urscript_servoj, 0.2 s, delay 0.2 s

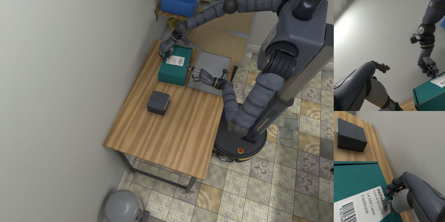R joints 65 11 -84 54 74 -38 -8, 656 22 101, 2 2 -100, 65 76 3, 13, tips 15 33 125, 21 60 125, 4 61 125, -12 61 122, -27 63 109. L joints 8 39 -70 112 97 78 -72, 445 147 167, 89 6 -45, -45 -8 -89, 96, tips 15 12 123, 24 -106 124, 6 -106 125, -10 -40 66, -21 -39 60. Torso joints 830. Base. Camera 258 923 1217, 19 -42 -89, -92 -39 -1
servoj([1.1267, 0.1873, -1.4598, 0.9377, 1.2874, -0.6620, -0.1392]) # right
rq_move(220) # right
set_thumb([0.015, 0.033, 0.125]) # right
set_index([0.021, 0.060, 0.125]) # right
set_middle([0.004, 0.061, 0.125]) # right
set_ring([-0.012, 0.061, 0.122]) # right
set_little([-0.027, 0.063, 0.109]) # right
servoj([0.1323, 0.6827, -1.2245, 1.9553, 1.6873, 1.3552, -1.2583]) # left
rq_move(0) # left
set_thumb([0.015, 0.012, 0.123]) # left
set_index([0.024, -0.106, 0.124]) # left
set_middle([0.006, -0.106, 0.125]) # left
set_ring([-0.010, -0.040, 0.066]) # left
set_little([-0.021, -0.039, 0.060]) # left
set_torso([0.830])
set_base([0.000, 0.000, 0.0000])

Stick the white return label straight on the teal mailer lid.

servoj([1.1191, 0.1890, -1.4624, 0.9363, 1.2857, -0.6566, -0.1409]) # right
rq_move(209) # right
set_thumb([0.016, 0.029, 0.125]) # right
set_index([0.021, 0.061, 0.125]) # right
set_little([-0.027, 0.064, 0.109]) # right
servoj([0.1145, 0.9291, -1.2140, 2.0625, 1.7280, 1.3119, -1.1433]) # left
set_ring([-0.010, -0.041, 0.065]) # left
set_base([0.000, 0.000, -0.0001])
